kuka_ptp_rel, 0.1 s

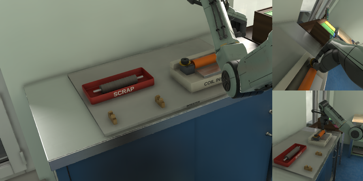R joints 10 42 82 -35 -104 51, 724 -216 114, 1 0 -100, 24 -97 0, 6, tips 19 38 149, 21 74 150, 8 53 89, -13 48 80. Torso joints 643. Camera -280 421 644, 82 -22 -52, -31 -95 -9

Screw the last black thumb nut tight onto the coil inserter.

PTP_REL {A1 0.00, A2 0.43, A3 0.22, A4 -0.12, A5 -0.95, A6 1.09}
GRIP(5.4)
